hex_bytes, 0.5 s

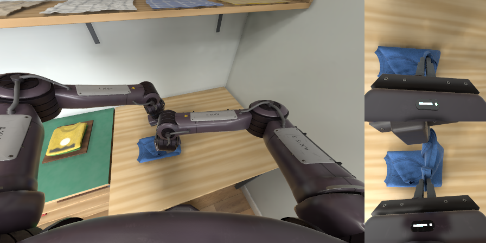R -75 558 318, -11 88 46, 95 -4 31, 8. L -107 556 435, 6 96 26, 96 -13 25, 4. Base. Head 0 50. Camera 1488, 0 77 64, 100 0 0

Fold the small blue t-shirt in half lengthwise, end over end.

8378CB82A7EF7F9824F198438DA8337F57F7830F197B8841823800800
